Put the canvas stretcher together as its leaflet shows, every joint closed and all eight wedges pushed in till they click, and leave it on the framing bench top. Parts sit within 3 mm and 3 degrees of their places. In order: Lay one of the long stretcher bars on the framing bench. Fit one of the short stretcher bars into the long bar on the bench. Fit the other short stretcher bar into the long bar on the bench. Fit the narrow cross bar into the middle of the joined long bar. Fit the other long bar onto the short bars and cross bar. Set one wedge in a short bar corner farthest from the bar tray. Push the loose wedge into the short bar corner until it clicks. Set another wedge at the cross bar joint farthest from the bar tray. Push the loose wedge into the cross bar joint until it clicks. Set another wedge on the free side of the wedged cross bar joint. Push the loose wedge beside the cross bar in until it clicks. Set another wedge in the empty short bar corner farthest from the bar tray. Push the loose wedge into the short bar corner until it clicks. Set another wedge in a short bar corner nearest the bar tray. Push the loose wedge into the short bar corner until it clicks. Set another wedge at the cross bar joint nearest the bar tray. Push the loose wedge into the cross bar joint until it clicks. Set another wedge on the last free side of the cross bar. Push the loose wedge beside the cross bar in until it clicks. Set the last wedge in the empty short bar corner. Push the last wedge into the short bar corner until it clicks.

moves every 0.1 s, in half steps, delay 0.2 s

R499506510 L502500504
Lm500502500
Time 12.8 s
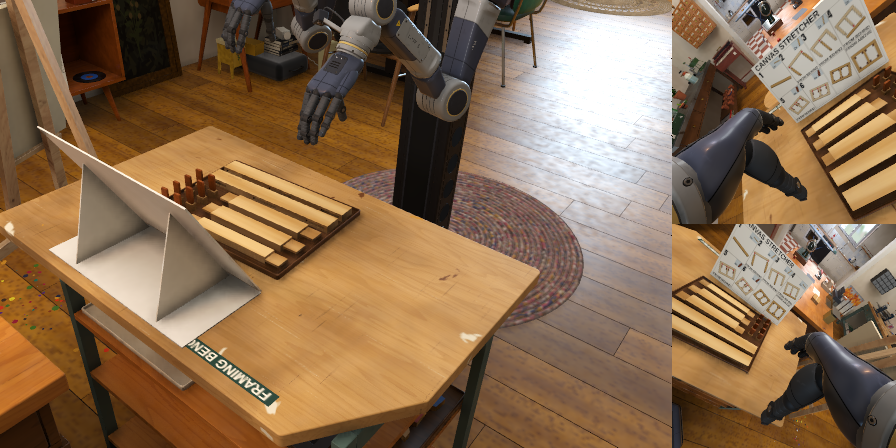C533 R459612617498600500436498423096t515488623i521606624m504606625r487607622l472604602e492625684 L501621524499600500564500577096t515512623i521394624m504394625r487393622l472396602e566623574

R497508510500500498500 Li498500500m500519499r500511501l500502501
Li496500500m500544485r500542494l502524507
Li495500500m501555462r502563467l506554496
Lm502540457r503550448l507561468
Li498500500m502517470l505538455
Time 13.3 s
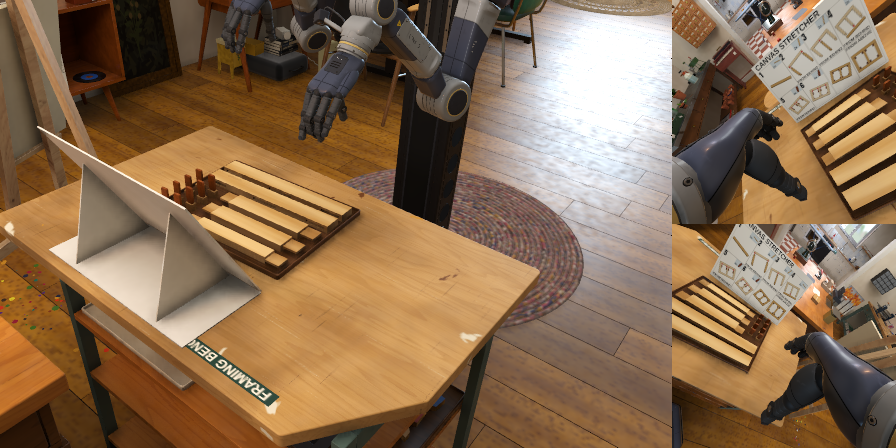C533 R459613617499600500436499423096t515488623i521606624m504606625r487607622l472604602e491625684 L501621524499600501564500577080t515512623i517394624m504440609r488438613l474424609e566623574

Lm501504488l501511465
Lm500501494l500500486
Lm500500495r500500498l501500496
Rm500498500 Lr500499496l501499497
Ri498500500m500481499r500489501l500498501 Ll500499497
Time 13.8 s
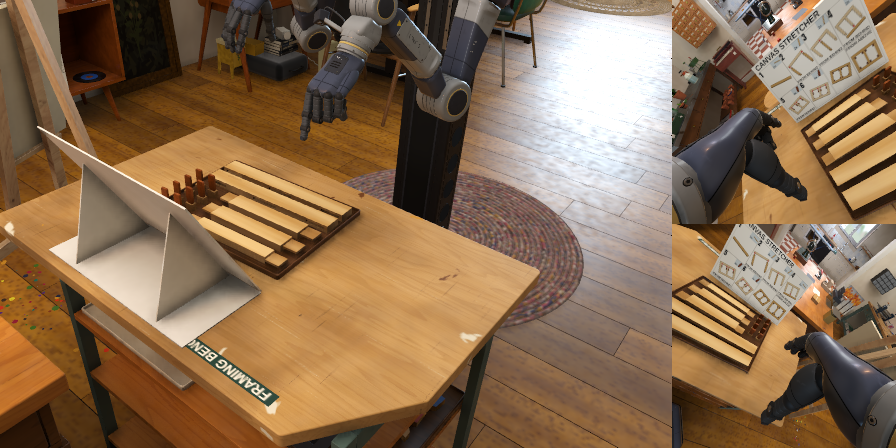C533 R459613617498600500436499423096t515488623i521606624m504606625r487607622l472604602e491625684 L501621524499600500564500577072t515512623i515394624m506457576r490460570l479462562e566623574

Ri496500500m500456485r500458494l502476507 Lr500500498l500499498
Ri495500500m502445462r502437467l506446496 Lr500500499
Rm502460457r503450448l507439468
Ri498500500m502483470l505462455
Rl501489465
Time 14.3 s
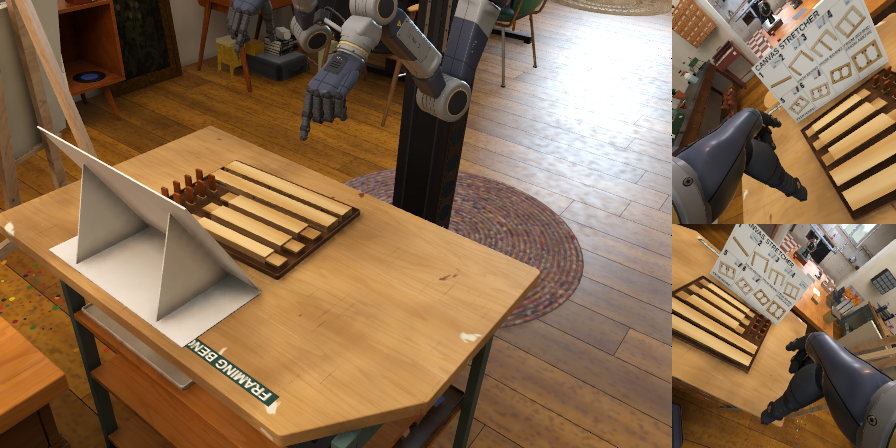C533 R459613617499600500436499423073t515488623i516605624m505547591r489543590l477549597e491625684 L501621524499600500564500577072t515512623i515394624m506456574r490460567l479461560e566623574

Rm500499494l500500486
Rm500500495r500501495l501500495
Rl501501497
Rr500500498l501501499 L500500502
Rr500500499l500501499 L504498498
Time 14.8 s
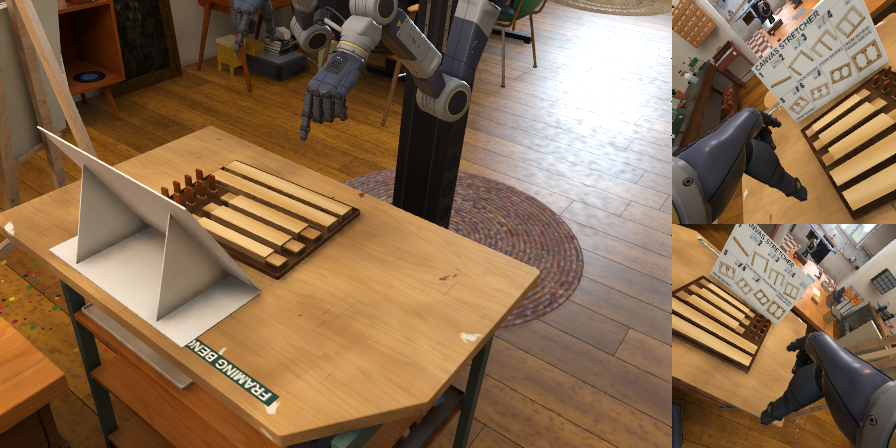C533 R459613617498600500436499423072t515488623i515606624m506544575r490540567l479538561e491625684 L501621524499600500564500577072t515512623i515394624m506456574r490460566l479461560e566623574

L509496495500502502500e506496480
L511496491500504502500e510496477
L515496487500504500500e513494475
L517494486500504500500e515494471
L522492484500504502500e519496470
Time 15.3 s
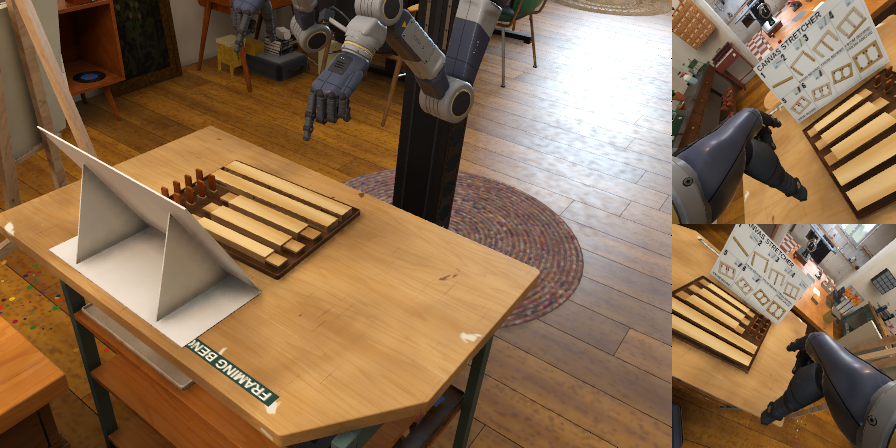C533 R459613617498600500436499423072t515488623i515606624m506544574r490540566l479539560e491625684 L503620521498600501565501576072t515512623i515394624m506456574r490460566l479461560e568623572

L526492480500506502500e523496468
L530492479500508500500e527494467
L534492479500508500500e532492465
L540494480500508502500e537494468
L544494480500508500500e541494468
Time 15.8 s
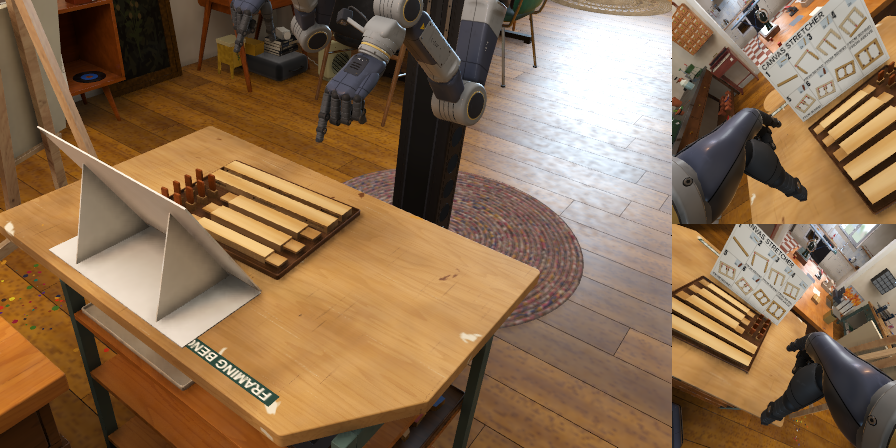C533 R459613617499600500436499423072t515488623i515606624m506544574r490540566l479539560e492625684 L511618515497600501570501572072t515512623i515394624m506456574r490460566l479461560e575622565

L548494483500508500500e545492468
L552496485500510500500e551490471
L555500489502510498500e555492475
L559500492502510498500e556490479
L561502496504510498500e560490484
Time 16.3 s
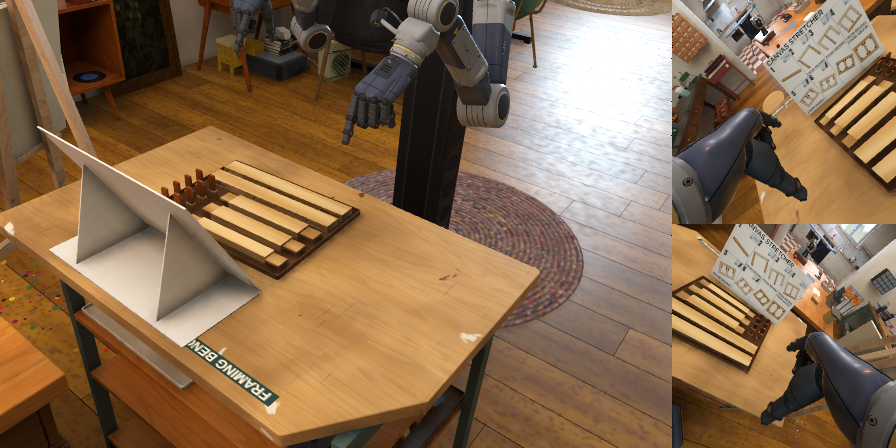C533 R459613617499600500436499423072t515488623i515606624m506544574r490540566l479539560e491625684 L524617509497600502576501566072t515512623i515394624m506456574r490460566l479461560e588622560

L562504500504510498500e561490488
L564506506504512500500e563490494
L563506510506512501500e564490498
L563508514506510499500e562488502
L562508520506510499500e560486508
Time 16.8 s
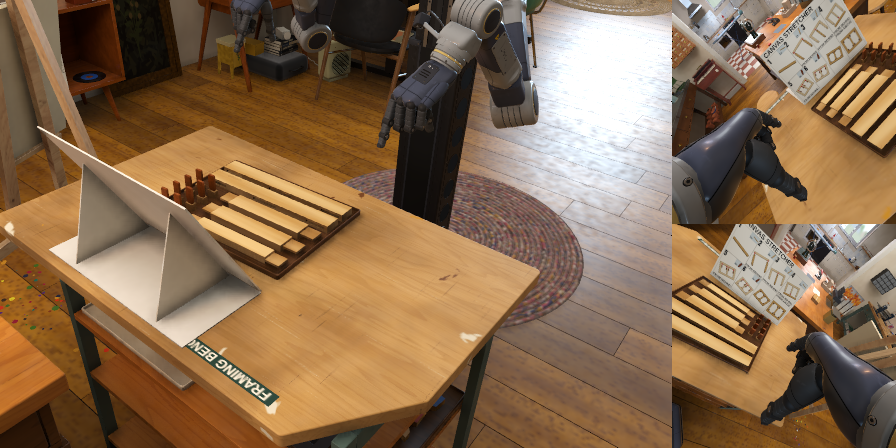C533 R459613617498600500436499423072t515488623i515606624m506544574r490540566l479539560e491625684 L542618509497600506582499557072t515512623i515394624m506456574r490460566l479461560e604620560

L560508524508510501500e557488512
L556510528508508503500e555488515
L551508529508508503500e553486517
L547506531510508503500e547486517
L543508532510506505500e542486518
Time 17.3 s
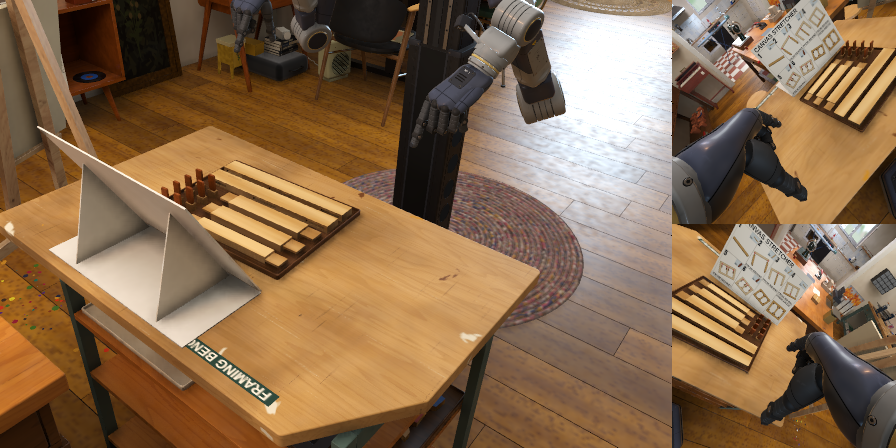C533 R459613617499600500436499423072t515488623i515606624m506544574r490540566l479539560e491625684 L557620515496599512587497550072t515512623i515394624m506456574r490460566l479461560e619619568

L539508534508506505500e538488520
L533506533508506505500e535488515
L529504531508506505500e529486513
L525502529506504505500e525486511
L520502526506502505500e521488506
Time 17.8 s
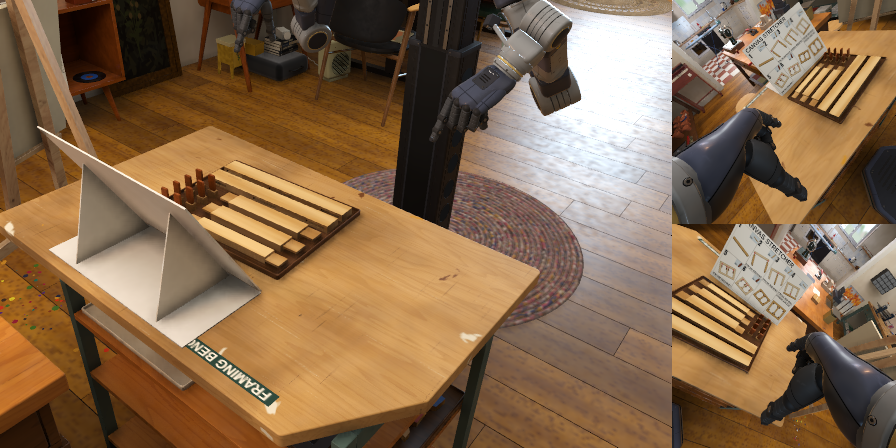C533 R459613617499600500436499423072t515488623i515606624m506544574r490540566l479539560e491625684 L567621523492598519589498545072t515512623i515394624m506456574r490460566l479461560e628618577

L516502524506502505500e520490502
L512502519e516490498
L509502515502502502500e513490493
L505502513502502502500
hold
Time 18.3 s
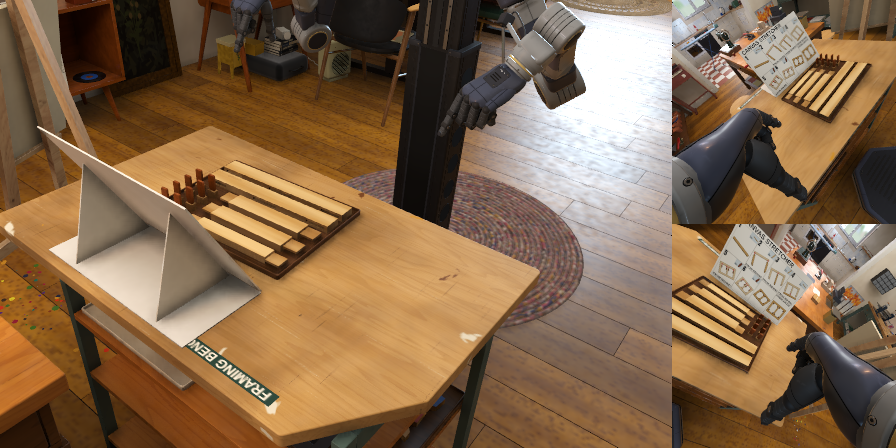C533 R459613617499600500436499423072t515488623i515606624m506544574r490540566l479539560e491625684 L571622528489597523590500543072t515512623i515394624m506456574r490460566l479461560e631617583

hold
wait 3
L501502508
L501502510
hold
hold
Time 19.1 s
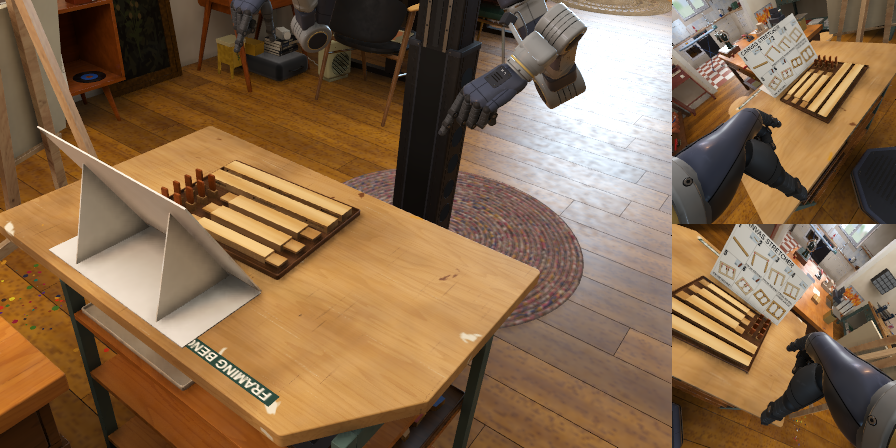C533 R459613617498600500436499423072t515488623i515606624m506544574r490540566l479539560e491625684 L571622529489597523590500543072t515512623i515394624m506456574r490460566l479461560e631617584

hold
R499510508 L502504504
R499520508e473506493 L502514504e508504481
R499534510e470522495 L499528506e508520479
R501548510e474534495 L499542506e506532480
R499558510e491542493 L499552506e501538486
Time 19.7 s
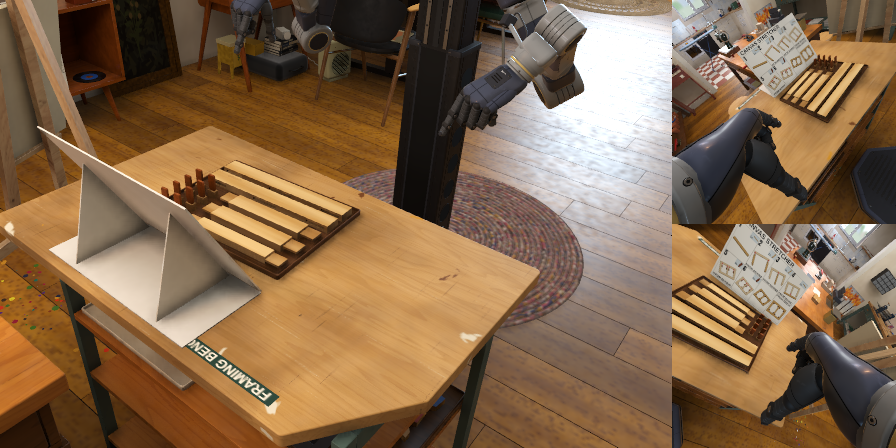C533 R459615617498600500436499423072t515488623i515606624m506544574r490540566l479539560e492628683 L571624529489597523590500543072t515512623i515394624m506456574r490460566l479461560e631620584

R499558508e491542493 L499552506e501538486
R501554508e482538496 L502548504e504536484
R501548510e472536499 L504542504e506534482
R499548510e472536499 L504542504e506534482
R499548508e472536499 L504542504e506534482
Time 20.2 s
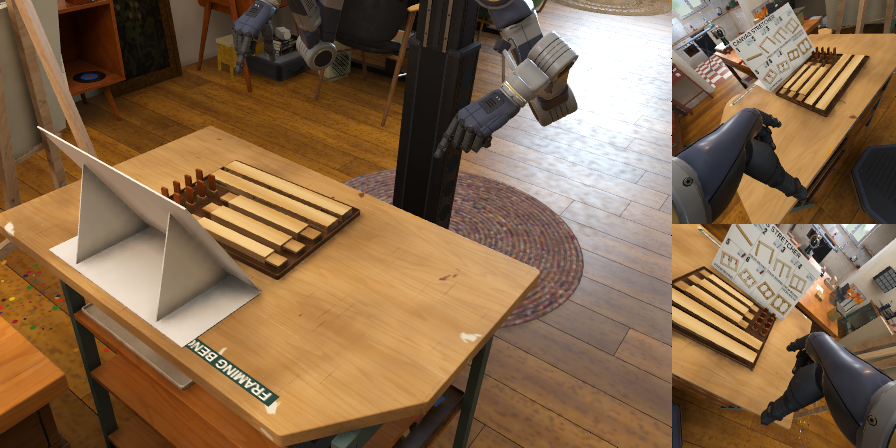C533 R459628617499600500436499423072t515488623i515606624m506544574r490540566l479539560e495641682 L571637529489597523591500542072t515512623i515394624m506456574r490460566l479461560e630632585

R501546508e468534501 L502540504e506532482
R501546508e468532501 L502538504e508532481
R499542508e462530502 L502536504e508530479
R499532510e445522505 L501526506e513526475
R499518510e451508503 L499512506e511510475
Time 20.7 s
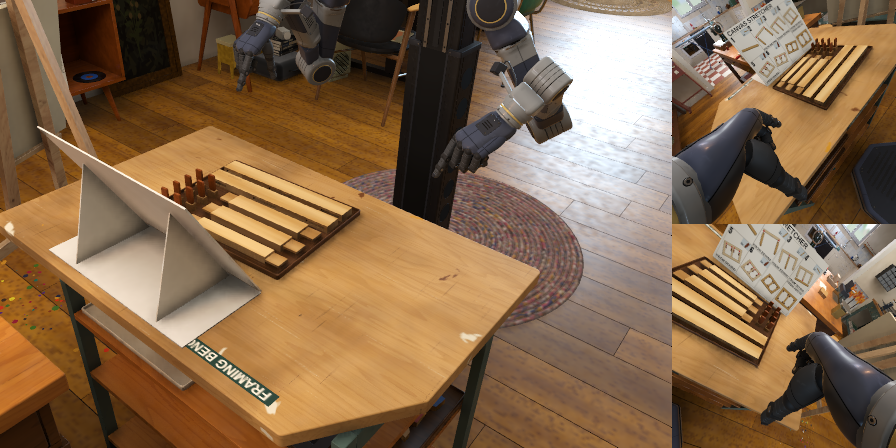C533 R459638617499600500436499423072t515488623i515606624m506544574r490540566l479539560e494651683 L571648529489597523590500543072t515512623i515394624m506456574r490460566l479461560e630643585

Re466496499
hold
hold
hold
hold
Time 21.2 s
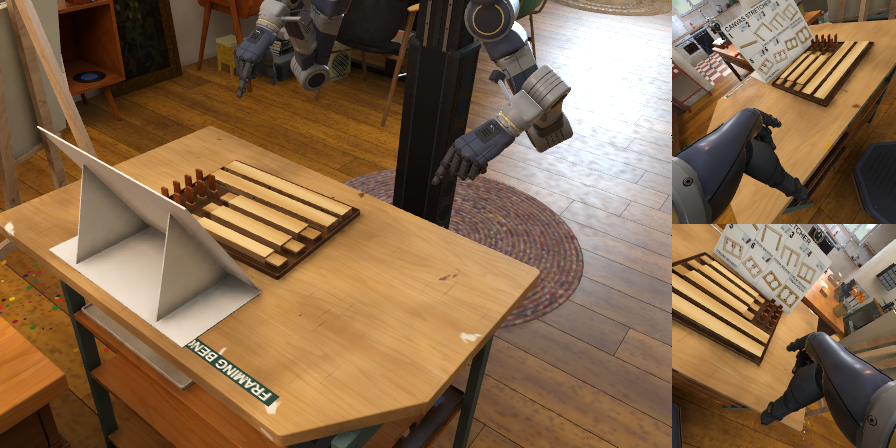C533 R459641617499600500436499423072t515488623i515606624m506544574r490540566l479539560e491653683 L571650529489597523590500543072t515512623i515394624m506456574r490460566l479461560e631645584

B500506500
B501516500
B501528500
B501538501
B502547501
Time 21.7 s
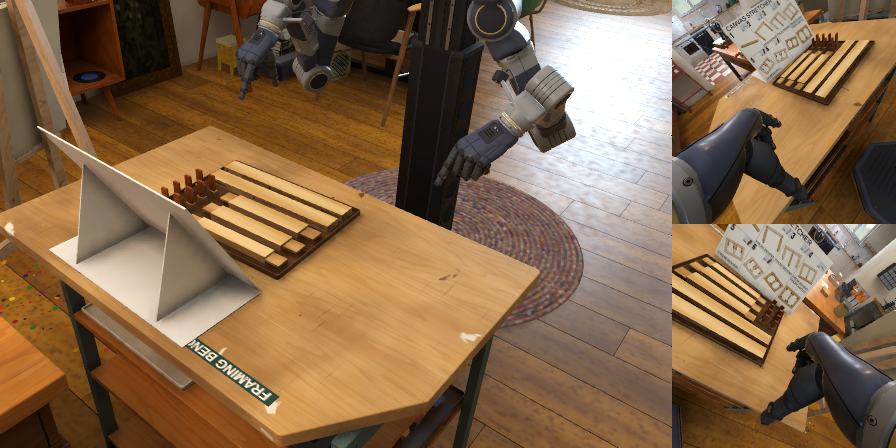C533 R463641614499600500436499423072t515488623i515606624m506544574r490540566l479539560e496653679 L575649526489597523590500543072t515512623i515394624m506456574r490460566l479461560e636645579

B502553501
B502558500
R497506508 B502561501
B502561501
B502559501
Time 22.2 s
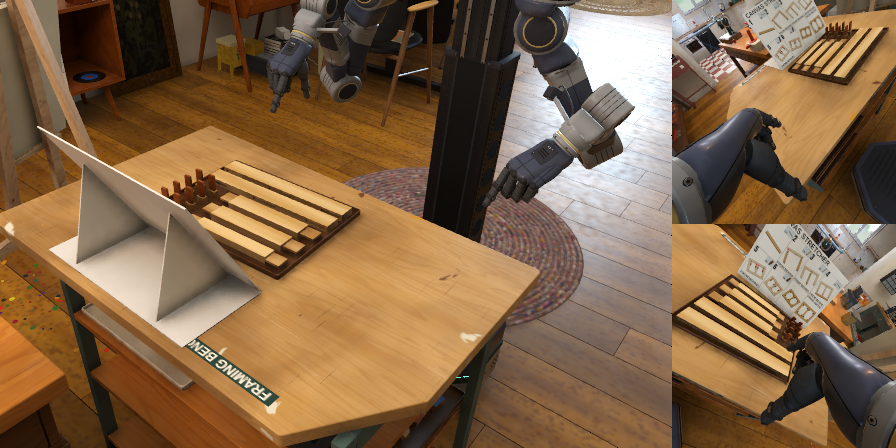C533 R486641593499600500436499423072t515488623i515606624m506544574r490540566l479539560e517653659 L598650505489597523590500543072t515512623i515394624m506456574r490460566l479461560e658645560

B501555500
B500548500
B501541501
R499502486 B502532501
R497500490500500500500 B502522500
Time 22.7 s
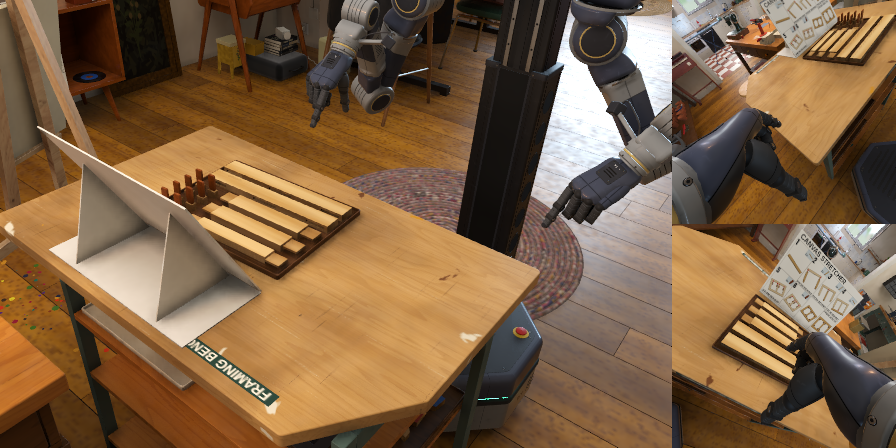C533 R508641576499600499436499423072t515488623i515606624m506544574r490540566l479539560e536652640 L620649488489597523590500543072t515512623i515394624m506456574r490460566l479461560e680644540

B502510500
hold
hold
hold
hold
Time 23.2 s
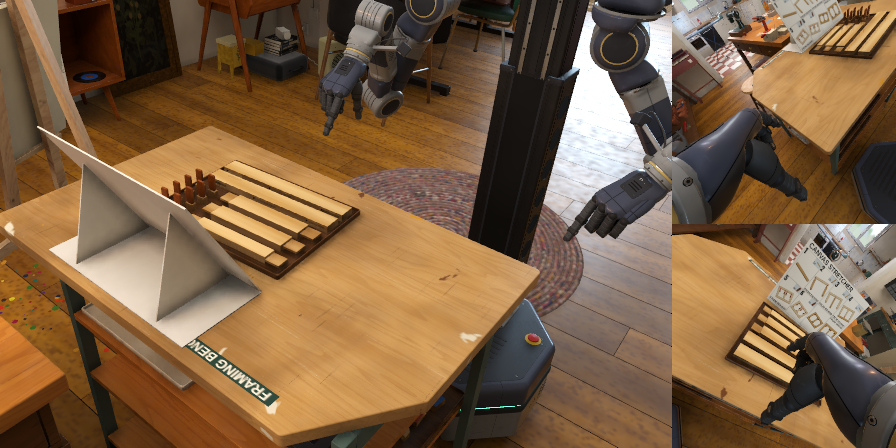C533 R511641571499600499436499423072t515488623i515606624m506544574r490540566l479539560e539652636 L624650484489597523590500543072t515512623i515394624m506456574r490460566l479461560e684644536

hold
hold
hold
hold
R466524521502498498500t500506502i500494502
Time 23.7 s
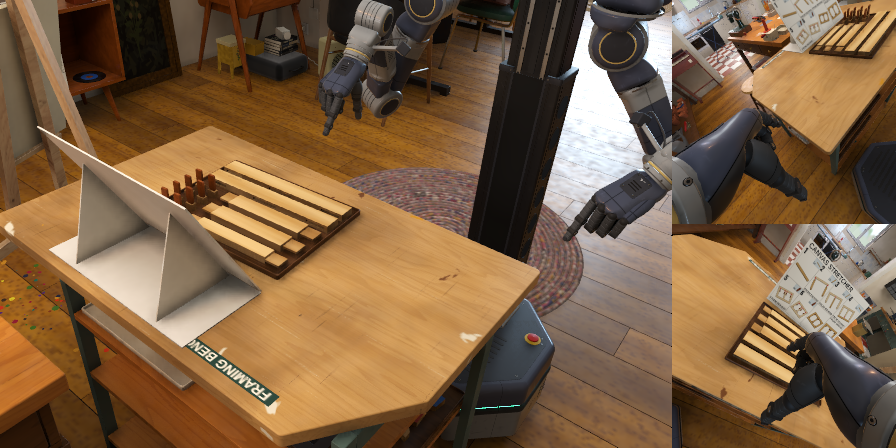C533 R511641570499600500436499423072t515488623i515606624m506544574r490540566l479539560e538652636 L624650483489597523590500543072t515512623i515394624m506456574r490460566l479461560e684644536

R432550535504496496500t500512501i500489501
R419558544505496494500i500488501
R419558544505496494500t500511500i500489500e525508492
R419558544506496497500t500511500i500490500e512508477
R421558542506496497500t500509501i500490501m500500499r500500499l500500499e500506478
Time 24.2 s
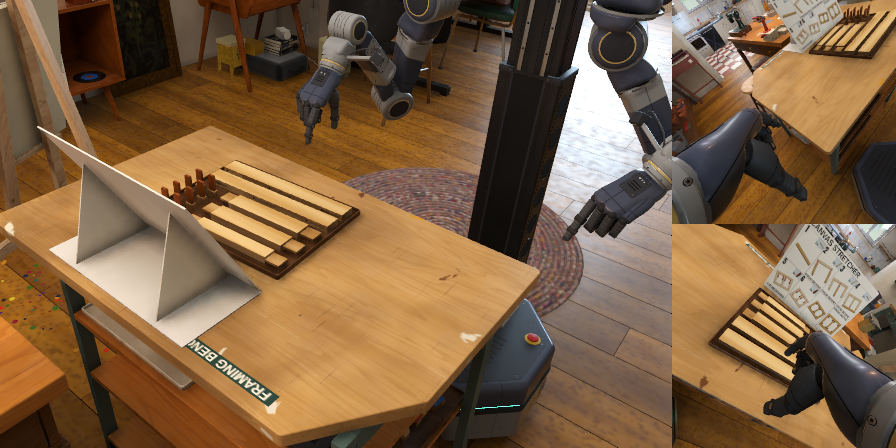C533 R495653579503600503439504421052t515501624i515592625m506544574r490540566l479539560e547654636 L624650483489597523590500543072t515512623i515394624m506456574r490460566l479461560e684644535

R426558539504496496500t500502500i500498500m501500500r499500500e488500495
R434558536504496496500t500506500i500494500m500500499r500500499e485496505
R455558524t501519498i501481498m500500498r500500498l500501498e503502488
R481554512t500500499i500498500m499500500r501500500l500500501e521510474
R496536504i499507500m500500501r500500501l500500501e520510480
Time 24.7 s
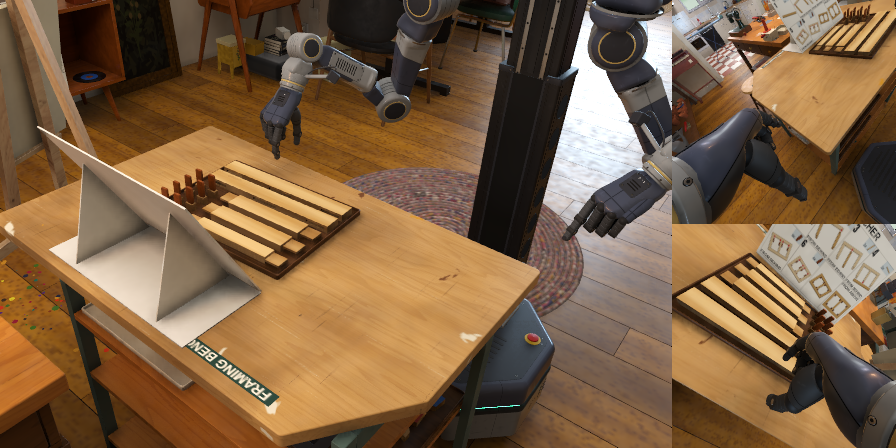C533 R477669588507599508442510419031t515515625i516577626m506544573r490540565l479539559e546654634 L624650483489597523590500543072t515512623i515394624m506456574r490460566l479461560e684644536

R500514502502500502500t499490500i499512500e511504491
hold
R502500500
hold
hold
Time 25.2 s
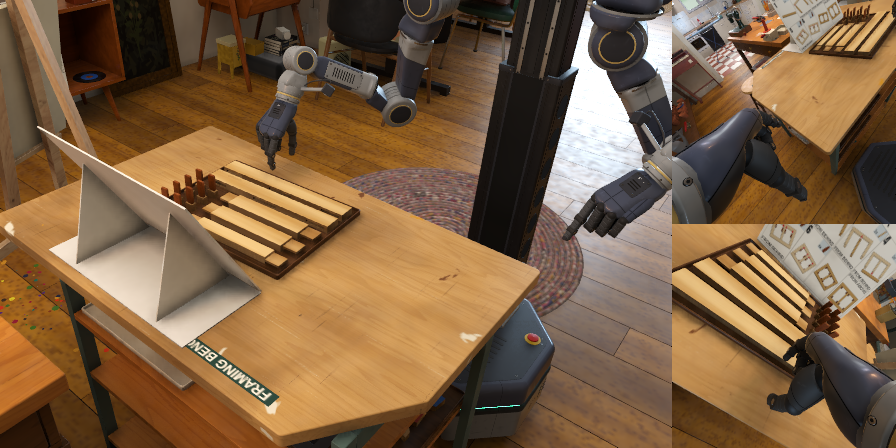C533 R476674588506599509442510419040t515509624i515584625m506544574r490540566l478539560e549656631 L624650483489597523590500543072t515512623i515394624m506456574r490460566l479461560e684644536

hold
hold
R502498502
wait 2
R497516506
R495532510e516506477
R497534508
R502528502
R507520507500502500500
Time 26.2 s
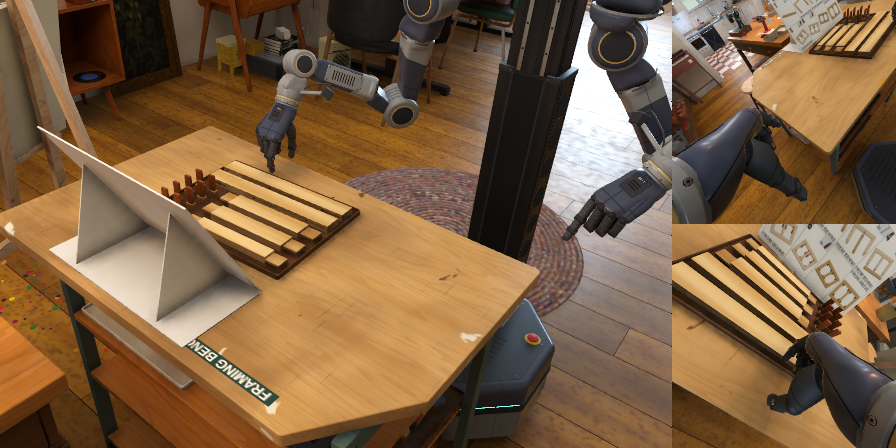C533 R475679589506599508442510419040t515509624i515584625m506544574r490540566l478539560e552657628 L624650483489597523590500543072t515512623i515394624m506456574r490460566l479461560e684644536

R513512509
R521506514500504500500e529506471
R526504519500506500500
R530502521500506498500i501494501
R528500523502506498500i501492501
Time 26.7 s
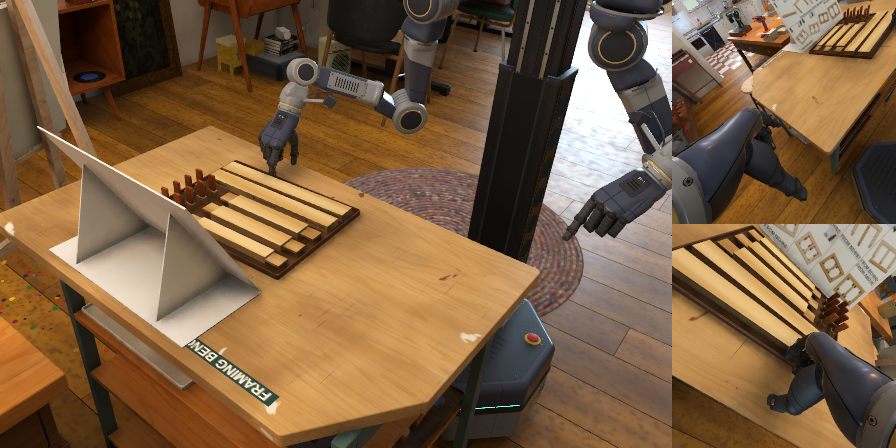C533 R478682591506600508440510421043t515509624i514591625m506544574r490540566l478539560e559658622 L624650483489597523590500543072t515512623i515394624m506456574r490460566l479461560e684644536

R524492518502504498500i501490501
R519480516500504498500i501489500
R509466509i501491500
R504460504
R500470502i500503500
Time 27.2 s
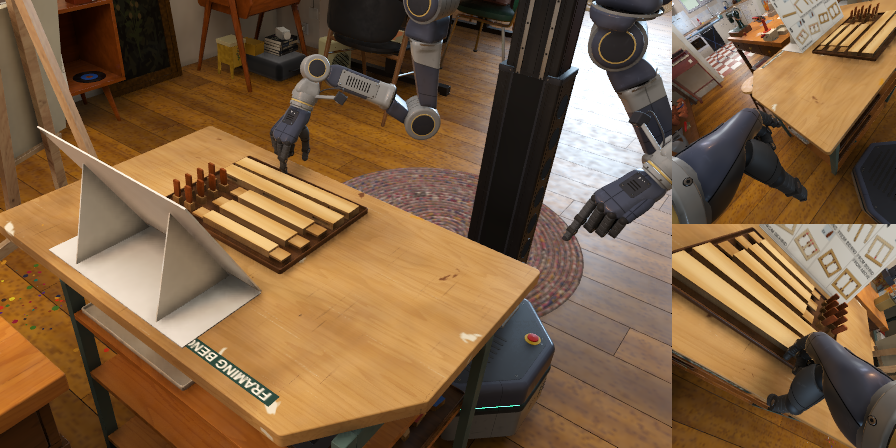C533 R484679595507600507436510424038t515509624i515581625m506544574r490540566l478539560e563658618 L624650483489597523590500543072t515512623i515394624m506456574r490460566l479461560e684644536

R500486502i499505500
R500496500
Ri500502500
hold
hold
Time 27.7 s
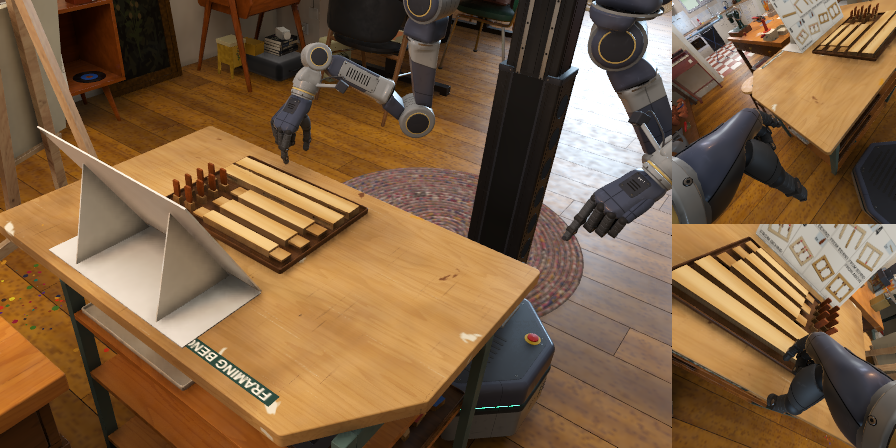C533 R484674595507599508436510423039t515509624i515584625m506544574r490540566l478539560e560658620 L624650483489597523590500543072t515512623i515394624m506456574r490460566l479461560e684644536

hold
R487470507496498500500 L444506515500490500500t500492502i500508502
R467444513492494499500e429490545 L389514525500480500500t500488501i500511501
R425450523484488496500 L364514533500478500500t500488501i500512501
R393466530475484493500 L364514533498478500500t500489500i500511500
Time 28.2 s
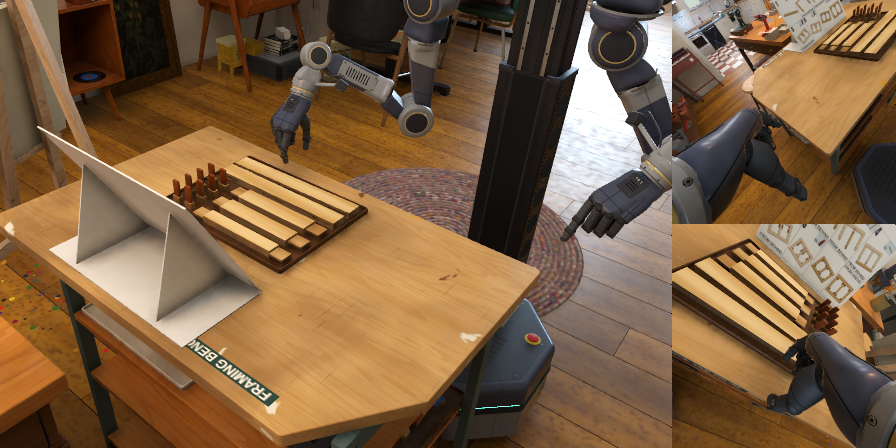C533 R482670596507600506437509423040t515509624i515584625m506544574r490540566l478539560e553657625 L616651485488597523588500548065t515508624i515399625m506456574r490460566l479461560e679647535

R378470534468484495500 L366514533498478502500t500489500i500513500
R378472534468484495500 L370514531500478502500t500489500i500512500
R388474533470484495500 L380514530500478502500t500489500i500510500e447504450
R397476528474486497500 L389512527498480502500t500492500i500505500e452492439
R426482521480490500500 L393512530498482502500t500498500i500503500e442488436
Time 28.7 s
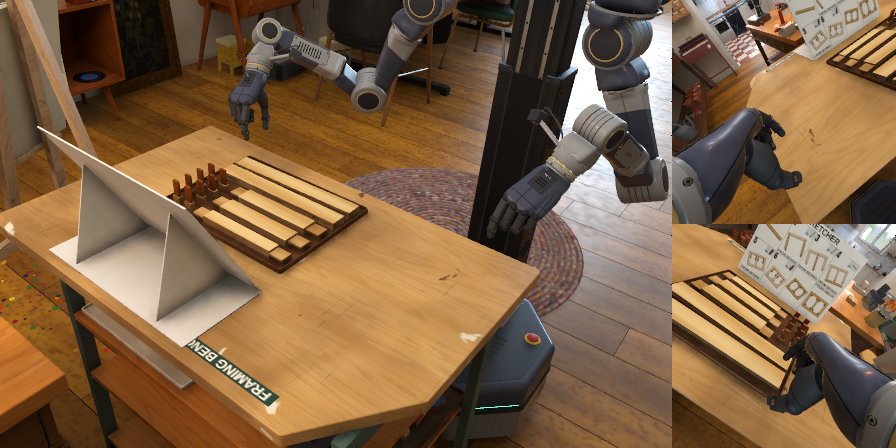C533 R453661603514598484450493414040t515509624i515584625m506544574r490540566l478539560e522643640 L580656492484597521577499564037t515490625i515419625m506456574r490460566l479461560e664651525

R467490511 L386514539500482502500t500498500e424488438
L384516551500482502500i500504500e409486447
L389516563498486502500t501489498i501512498m500500497r500500497l500500498e402484458
L396516576498490502500t500499500i499500500m500500499r500500499l500499500e398482472
L401516587500494502500i499496500m500500501l500500501e395480486
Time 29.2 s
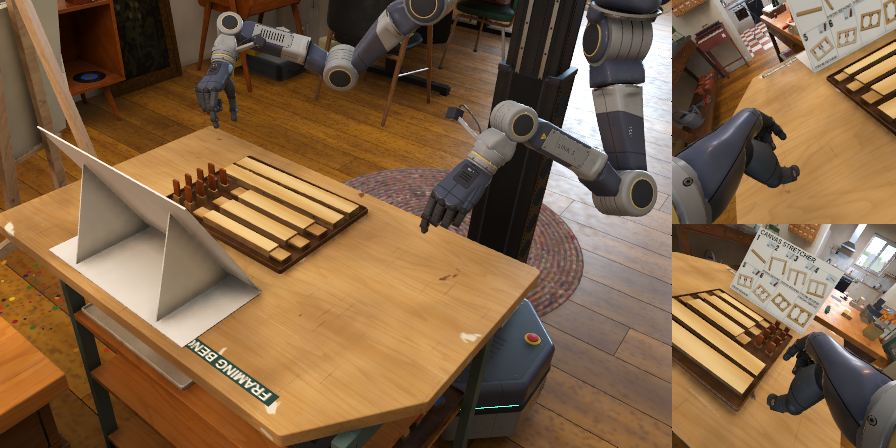C533 R440657605516595473455483412040t515509624i515584625m506544574r490540566l478539560e514635641 L549660503481597517565499576028t515483625i516425625m506456574r490460566l479461559e643647509

L406514595500496502500r500500501l500500501e394478498
L412514600e395476510
L415514604e393472522
L415516606e394468534
L413516606e395464546
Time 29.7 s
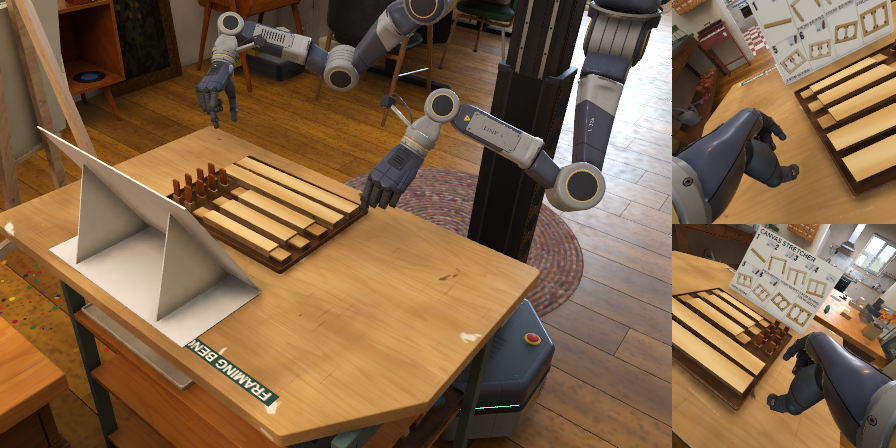C533 R440658605516595474455483412040t515509624i515584625m506544574r490540566l478539560e514636641 L523665527481597516562499578028t515483625i515424625m506456574r490460566l479461560e614641509

L413514606e400460558
R502498500 L415514606e405458571
L415514606e411452584
L420520599e424452593
L427530583e440454595
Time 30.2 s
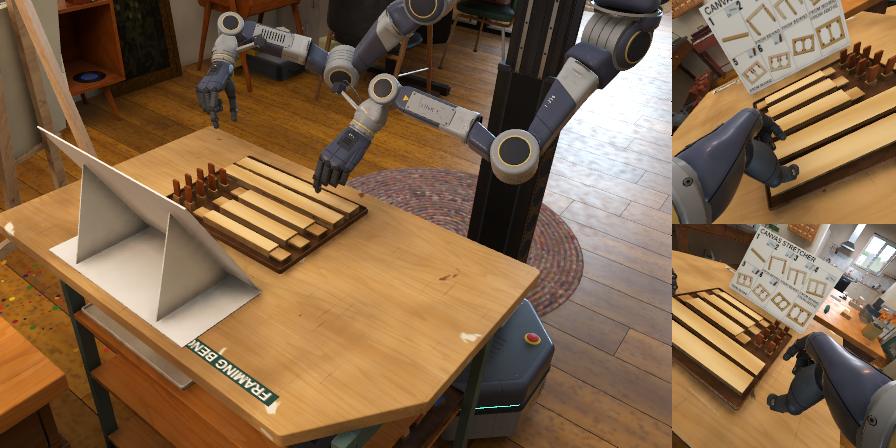C533 R440658605516595474455483412040t515509624i515584625m506544574r490540566l478539560e514636641 L499670555481597516562500578028t515483625i515424625m506456574r490460566l479461560e588630526

L448530557
L475516528
L493504507
hold
hold
